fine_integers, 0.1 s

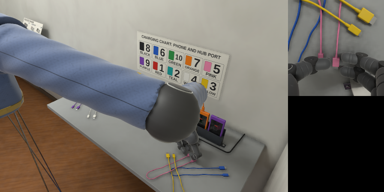R 689 -586 869, 10 -10 -99, 26 96 -7, 18, tips 0 -21 158, 15 19 160, -15 19 160. Base. Camera 39 -950 1661, 58 61 -54, 73 -69 1
68923,-58636,86865,3987,30009,-1279,1780,0,-2127,15830,1517,1905,16000,-1517,1901,15965,0,0,0

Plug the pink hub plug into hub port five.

68949,-58618,86580,3991,30008,-1276,1802,0,-2137,15829,1517,1923,16000,-1517,1924,15969,-2,0,3
